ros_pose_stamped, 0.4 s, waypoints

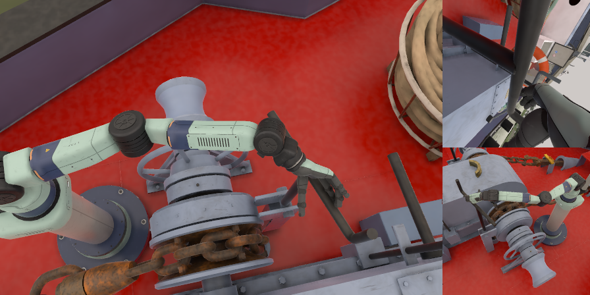R 852 -248 979, 2 -93 -38, 95 13 -28, 96, tips 15 -12 123, 21 108 124, 3 92 126, -9 89 125, -28 103 103. Camera 562 -376 1865, 7 36 -93, 98 -20 0
pose: {position: {x: 0.8519, y: -0.2479, z: 0.9793}, orientation: {x: 0.484, y: 0.674, z: -0.446, w: 0.335}}
gripper: {position: 0.0960}
thumb: {thumb_x: 0.0152, thumb_y: -0.0116, thumb_z: 0.1231}
index: {index_x: 0.0214, index_y: 0.1076, index_z: 0.1235}
middle: {middle_x: 0.0032, middle_y: 0.0917, middle_z: 0.1259}
ring: {ring_x: -0.0091, ring_y: 0.0888, ring_z: 0.1248}
little: {little_x: -0.0278, little_y: 0.1032, little_z: 0.1029}

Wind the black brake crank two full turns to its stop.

pose: {position: {x: 0.8982, y: -0.3175, z: 1.0364}, orientation: {x: 0.426, y: 0.631, z: -0.426, w: 0.488}}
thumb: {thumb_x: 0.0152, thumb_y: -0.0126, thumb_z: 0.1231}
index: {index_x: 0.0210, index_y: 0.1021, index_z: 0.1250}
middle: {middle_x: 0.0038, middle_y: 0.1023, middle_z: 0.1259}
ring: {ring_x: -0.0116, ring_y: 0.1051, ring_z: 0.1219}
little: {little_x: -0.0280, little_y: 0.1039, little_z: 0.1021}
